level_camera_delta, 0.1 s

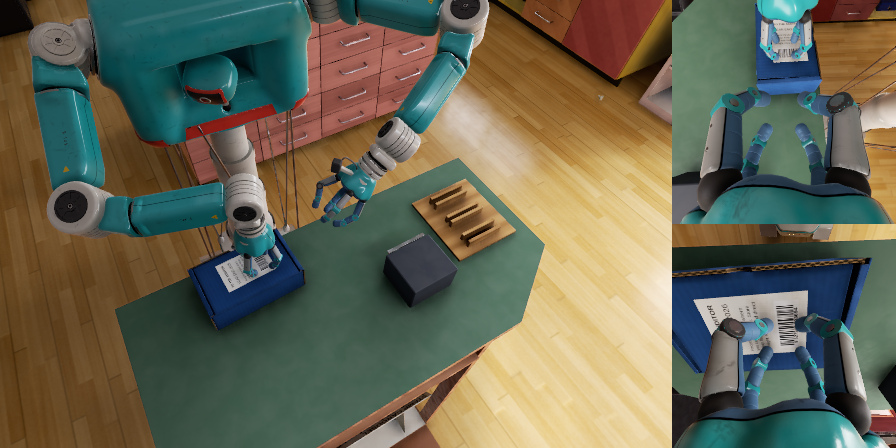R -159 837 507, 0 100 0, 96 0 -30, 39, tips 0 -24 123, 25 0 124, 0 28 125, -28 0 125. L -11 761 581, -66 67 -35, -75 -52 41, 44, tips 0 29 123, 28 0 123, 0 -29 123, -29 0 123. Base. Camera 918, 1 81 59, 100 -1 0

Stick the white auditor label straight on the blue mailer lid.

R501510503500500500498t500500500i500500500m500497498r503500498 L500500500500500500499t500500500i500500500m500500500r500500500 B500500500
